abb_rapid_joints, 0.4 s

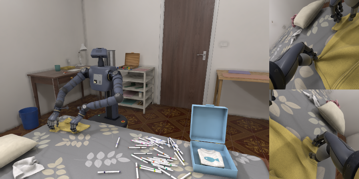R joints 52 24 -68 76 31 -54 42, 645 -89 26, 3 1 -100, 97 24 3, 33, tips 15 22 124, 21 71 126, 4 71 125, -12 72 121, -28 73 109. L joints 58 36 -83 90 29 -50 55, 607 124 33, 9 0 -100, -96 27 -8, 0, tips 14 -63 114, 21 -47 122, 3 -53 123, -12 -50 122, -27 -52 109. Torso joints 374. Base. Camera 1508 1233 791, -84 -46 -28, -48 88 0
T_ROB_R: MoveAbsJ [51.9,24.0,-68.2,76.0,31.0,-54.2,41.6], vmax, fine, tool0;
T_ROB_R: g_MoveTo 33.4;
T_ROB_R: Set_thumb [14.6,22.4,124.2];
T_ROB_R: Set_index [21.3,70.7,125.6];
T_ROB_R: Set_middle [4.2,71.0,125.4];
T_ROB_R: Set_ring [-12.4,71.9,121.4];
T_ROB_R: Set_little [-27.7,73.5,109.2];
T_ROB_L: MoveAbsJ [57.7,36.2,-83.0,90.1,28.6,-49.5,55.5], vmax, fine, tool0;
T_ROB_L: g_MoveTo 0.0;
T_ROB_L: Set_thumb [14.2,-63.0,113.8];
T_ROB_L: Set_index [21.4,-46.8,121.9];
T_ROB_L: Set_middle [2.7,-52.7,123.2];
T_ROB_L: Set_ring [-12.4,-50.4,121.7];
T_ROB_L: Set_little [-27.2,-51.9,109.2];
Set_torso [373.7];
Set_base [0.0,0.0,0.0];

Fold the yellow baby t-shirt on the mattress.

T_ROB_R: MoveAbsJ [51.6,23.6,-68.1,75.5,30.5,-54.0,42.0], vmax, fine, tool0;
T_ROB_R: g_MoveTo 33.5;
T_ROB_R: Set_thumb [14.7,22.1,124.2];
T_ROB_R: Set_index [21.3,70.8,125.5];
T_ROB_R: Set_middle [4.3,71.0,125.3];
T_ROB_R: Set_ring [-12.4,72.0,121.3];
T_ROB_R: Set_little [-27.6,73.7,109.2];
T_ROB_L: Set_thumb [19.9,-76.8,103.9];
T_ROB_L: Set_index [19.4,-33.7,114.9];
T_ROB_L: Set_middle [4.4,-44.6,119.4];
T_ROB_L: Set_ring [-12.4,-50.3,121.7];
T_ROB_L: Set_little [-27.1,-51.9,109.2];
